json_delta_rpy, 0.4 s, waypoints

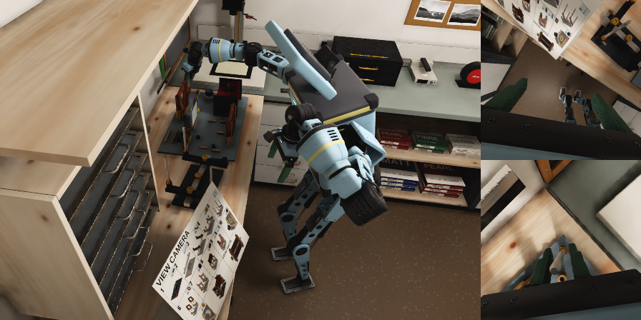R 519 -749 113, 24 -28 -93, -76 -65 0, 28. L 317 289 353, 26 0 -97, 0 -100 0, 110. Base. Camera 637 1103 1175, -17 -71 -68, -98 20 3

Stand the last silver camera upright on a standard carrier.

{"right": {"position": {"x": 0.0, "y": -0.1, "z": -0.1}, "grip": 0.13}, "left": {"position": {"x": 0.1, "y": 0.0, "z": -0.2}}}
